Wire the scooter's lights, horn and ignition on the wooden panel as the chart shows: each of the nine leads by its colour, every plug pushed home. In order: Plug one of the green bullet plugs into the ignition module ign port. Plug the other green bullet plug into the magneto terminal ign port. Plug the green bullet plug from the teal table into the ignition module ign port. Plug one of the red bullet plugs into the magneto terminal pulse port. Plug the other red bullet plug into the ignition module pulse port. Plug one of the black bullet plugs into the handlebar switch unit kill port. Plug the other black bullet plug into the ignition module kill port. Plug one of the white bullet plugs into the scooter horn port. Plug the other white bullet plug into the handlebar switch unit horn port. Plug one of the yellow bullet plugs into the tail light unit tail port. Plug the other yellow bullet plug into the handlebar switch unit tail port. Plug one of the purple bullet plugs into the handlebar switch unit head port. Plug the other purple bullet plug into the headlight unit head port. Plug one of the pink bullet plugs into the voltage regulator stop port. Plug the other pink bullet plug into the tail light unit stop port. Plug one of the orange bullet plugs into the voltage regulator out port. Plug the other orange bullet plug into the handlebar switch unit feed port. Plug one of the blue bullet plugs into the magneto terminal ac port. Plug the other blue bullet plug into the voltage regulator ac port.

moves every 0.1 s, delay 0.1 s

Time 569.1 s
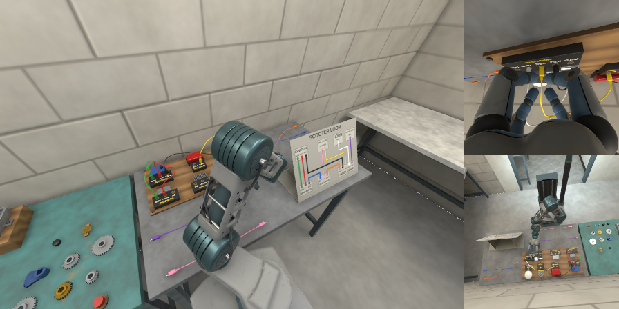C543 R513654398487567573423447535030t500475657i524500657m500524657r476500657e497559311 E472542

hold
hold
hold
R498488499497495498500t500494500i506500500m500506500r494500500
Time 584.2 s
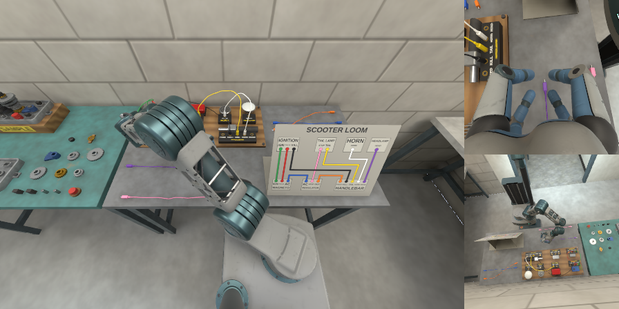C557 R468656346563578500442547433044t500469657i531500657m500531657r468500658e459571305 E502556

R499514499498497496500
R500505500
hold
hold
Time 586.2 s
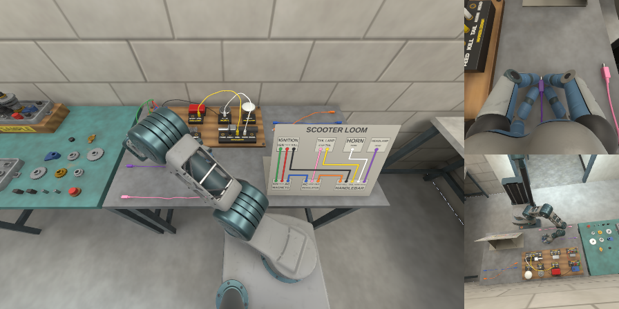C557 R469669345567574500447548430019t500482658i517500657m500520658r479500657e455575308 E502556

Ri496500498m500494498
hold
hold
hold
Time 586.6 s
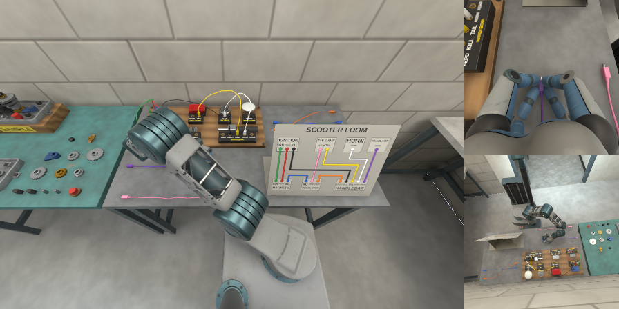C557 R469669345567574500447548430017t500483656i513500655m500518657r480500657e455575308 E502556

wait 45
R500501500
hold
R500501500r503500499
R500502500
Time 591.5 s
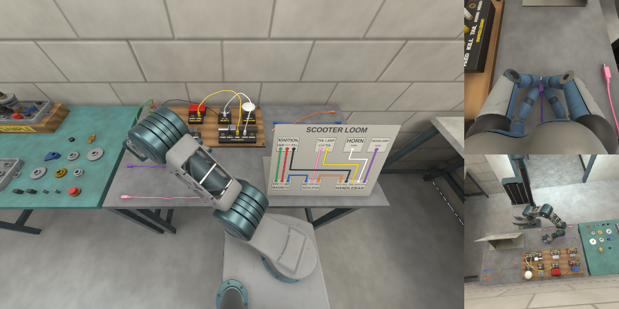C557 R469669345567574500447548430016t500483656i513500655m500518657r481500656e455576308 E502556

hold
R500503500
R500504500
R500502500
R500500500
R500494500
R498485500
R497479500
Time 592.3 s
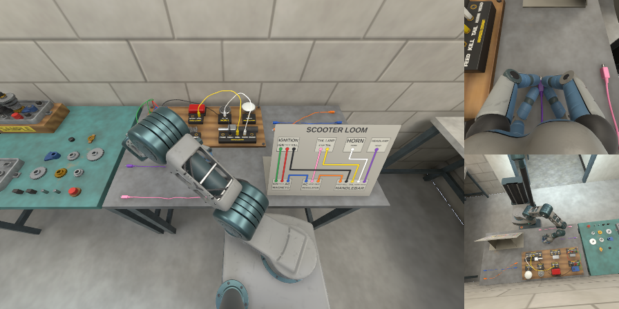C557 R469666345567574500447548430016t500483656i513500655m500518657r480500657e456574307 E502556

R495477500
R496481500
R498491500
hold
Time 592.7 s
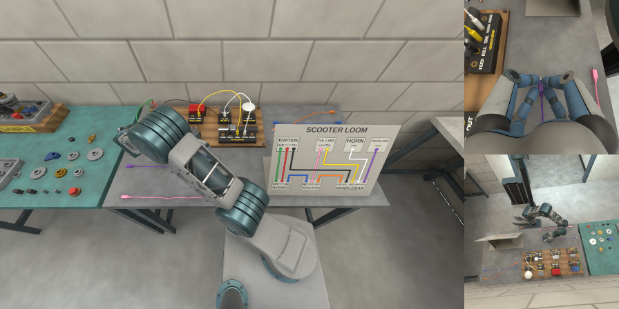C557 R467659345567575500447547430016t500483656i513500655m500518657r480500657e457573306 E502556

hold
R500500500
hold
hold
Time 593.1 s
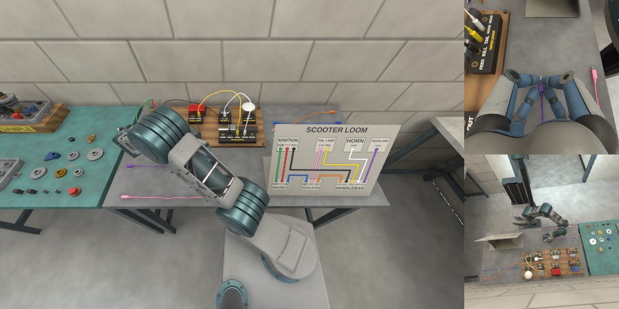C557 R467659345567574500447548430016t500483656i513500655m500518657r480500657e456574307 E502556

hold
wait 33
R513487493499496503500e517476485
R527474487499491507500e539455470
R536464484499488513500e560447459
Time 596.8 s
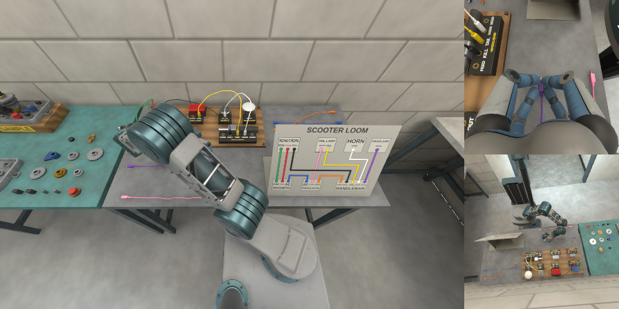C557 R473654343563577503449545426016t500483656i513500655m500518657r480500657e464564301 E502556

R537461487499486516500
R535459493500485519500
R532458499502486520500
R529458507504487521500
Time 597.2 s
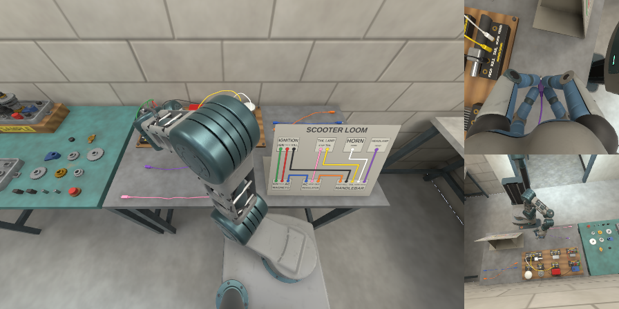C557 R486638340539591515456533417016t500483656i513500655m500518657r480500657e496550280 E502556

R526460515504487521500
R527463526503487520500
R530466537502486519500
R532474547498487515500
